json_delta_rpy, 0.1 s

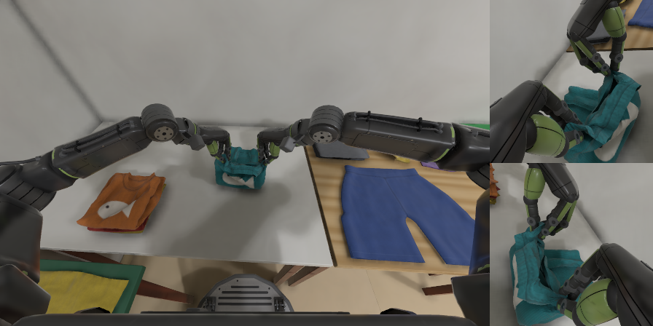R 472 -54 901, -2 20 -98, 73 67 13, 1, tips 16 30 124, 22 46 124, 5 48 126, -13 47 122, -27 49 109. L 474 65 903, -2 -21 -98, -72 68 -13, 0, tips 15 -38 125, 21 -52 126, 4 -53 126, -12 -44 120, -28 -48 109. Base. Camera 101 0 1299, 66 0 -75, 0 -100 0

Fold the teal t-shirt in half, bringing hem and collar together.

{"right": {"position": {"x": 7.5, "y": -0.2, "z": -1.9}, "rotation": {"roll": -0.3, "pitch": 0.1, "yaw": -0.1}, "grip": 0.00}, "left": {"position": {"x": 8.7, "y": -0.9, "z": -1.5}, "rotation": {"roll": 0.7, "pitch": 0.2, "yaw": 0.6}}}
